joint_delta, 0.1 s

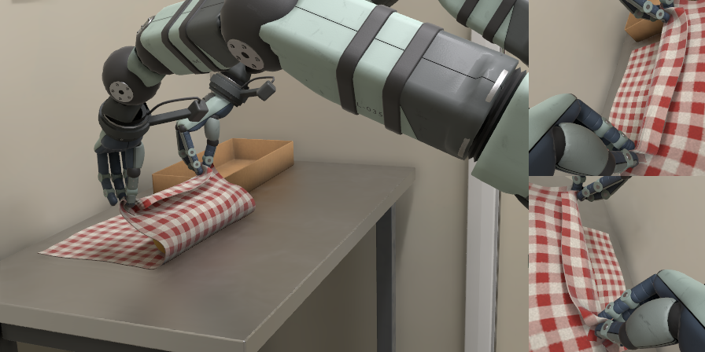R joints 129 12 1 69 -24 -31 -31, 653 -198 88, 0 2 -100, 79 62 2, 0, tips 13 32 106, 19 42 105, 4 41 107, -11 39 102. L joints 116 0 48 55 29 -27 -50, 663 -15 90, 0 -1 -100, -79 62 -1, 0, tips 10 -29 105, 15 -39 104, 5 -39 106, -10 -38 102. Torso joints 651. Base. Camera 59 849 372, 41 -88 -24, -91 -41 -4

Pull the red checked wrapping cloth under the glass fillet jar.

R456500503478499523490500t501518493i498491496m501493496r500500500 L462488485473481512493500t504481493i501509496m500505497r500500500 B500500500
